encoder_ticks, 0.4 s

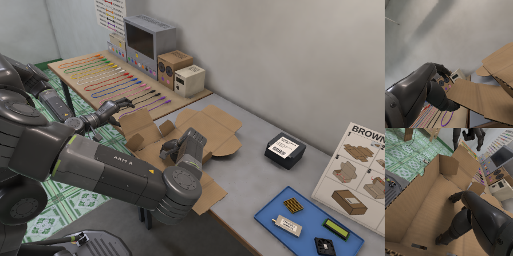R joints 53 41 -77 82 98 -48 -59, 451 -127 815, 2 3 -100, 12 99 4, 96, tips 15 -14 122, 24 106 124, 6 106 125, -10 40 66, -22 39 60. L joints 41 40 -99 115 -54 -91 105, 428 141 913, 80 6 -59, -59 -4 -81, 74, tips 15 -2 124, 24 -91 125, 6 -91 125, -10 -41 66, -21 -39 59. Torso joints 364. Base. Camera -13 -678 1555, 57 55 -61, 72 -69 6
2649,2516,1177,2979,3164,1502,1371,96,15,-14,122,24,106,124,6,106,125,-10,40,66,-22,39,60,2519,2498,920,3356,1439,1010,3247,74,15,-2,124,24,-91,125,6,-91,125,-10,-41,66,-21,-39,59,364,0,0,2048

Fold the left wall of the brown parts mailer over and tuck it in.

2642,2508,1170,2963,3159,1501,1366,90,15,-8,123,23,106,124,6,96,127,-10,40,66,-21,39,60,2597,2443,983,3448,1661,1018,3105,72,15,-3,124,24,-90,125,6,-92,125,-10,-40,65,-21,-39,59,363,0,0,2048
